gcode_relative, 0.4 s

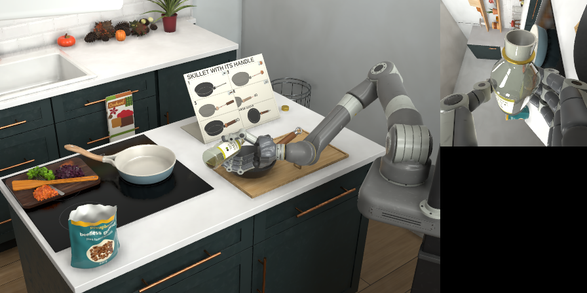R 670 5 1059, 94 34 -1, 0 -2 -100, 64, tips 0 -44 176, 30 39 178, 0 43 178, -30 43 178. Base. Camera -103 1642 2099, 38 -78 -49, -90 -44 0

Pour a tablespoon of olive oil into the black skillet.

G91 G1 X-0.7 Y-0.7 Z-1.2 A1.1 B-0.3 C0.0 S49.2
